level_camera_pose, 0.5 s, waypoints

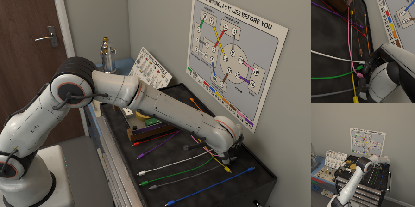R 271 739 645, 35 94 -1, 13 -3 99, 3, tips 24 48 154, 26 85 156, 9 61 105, -14 57 94, -30 55 85. Base. Camera 740, 0 60 80, 100 0 0
R568685411535594499513497599003t500500500i500500500m500500500r500500500l500500500 B500500500

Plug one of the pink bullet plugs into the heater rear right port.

R566686411534594499513497599007t501498501i499501501r499500500l501500500
